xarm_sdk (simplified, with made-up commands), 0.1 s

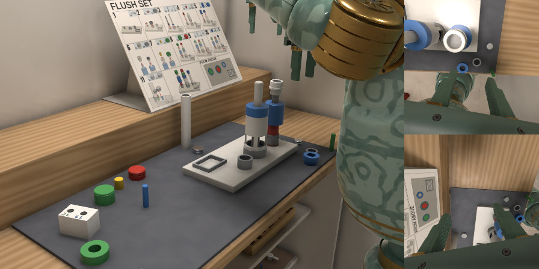R 560 -148 299, -1 0 -100, -88 -47 1, 68. L 356 -60 224, 0 1 -100, 0 -100 -1, 46. Base. Camera -264 810 483, 70 -61 -38, -66 -76 1
right.set_servo_cartesian([559.6, -147.8, 298.8, 179.7, 0.1, -62.1])
right.set_gripper_position(526)
left.set_servo_cartesian([356.3, -59.9, 223.6, -179.6, 0.2, 0.0])
left.set_gripper_position(357)
base.move(0.0, 0.0, 0.0)

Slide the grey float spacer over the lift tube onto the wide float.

right.set_servo_cartesian([560.1, -147.6, 298.5, 179.7, 0.1, -62.1])
left.set_servo_cartesian([329.2, -81.3, 182.1, -179.9, 0.2, -8.5])
base.move(0.1, 0.0, 0.0)
